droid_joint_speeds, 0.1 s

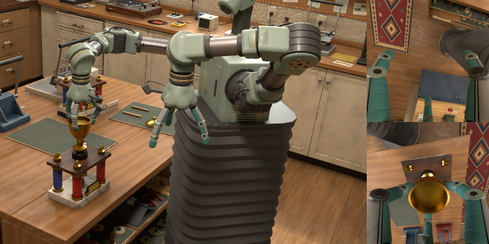R joints 94 21 -90 86 -123 111 -159, 542 -83 291, 1 0 -100, 99 14 1, 72, tips 0 -42 145, 39 23 146, -38 23 146. L joints -2 130 12 122 -78 91 -85, 327 365 455, 0 0 -100, 0 -100 0, 142, tips 0 82 147, 71 -41 147, -71 -41 147. Torso joints 455. Base. Camera 664 1471 1019, -28 -87 -41, -96 27 9

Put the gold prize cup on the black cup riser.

[-0.03, 0.00, -0.02, -0.02, 0.00, -0.04, 0.00, 0.60, 0.000, 0.000, 0.000, 0.000, 0.000, 0.000, 0.000, 0.000, 0.000, 0.00, 0.00, 0.00, 0.00, 0.00, 0.00, 0.00, 0.00, 0.000, 0.000, 0.000, 0.000, 0.000, 0.000, 0.000, 0.000, 0.000, 0.000, 0.000, 0.000, 0.00]
